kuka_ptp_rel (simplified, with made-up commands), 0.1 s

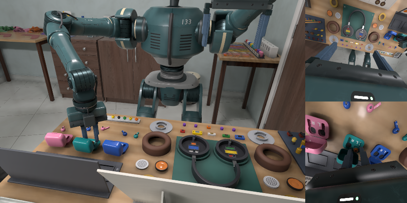R joints 102 35 -121 86 -78 67 11, 520 -213 840, 0 0 -100, -56 83 0, 22. L joints 136 26 -118 73 -50 98 -141, 494 175 1167, 0 0 -100, 0 -100 0, 110. Torso joints 345. Base. Camera 1017 75 1268, -87 -15 -47, -17 99 1

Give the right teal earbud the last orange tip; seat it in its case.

R: PTP_REL {A1 1.45, A2 0.64, A3 0.42, A4 2.86, A5 -0.20, A6 0.88, A7 -0.94}
R: GRIP(21.7)
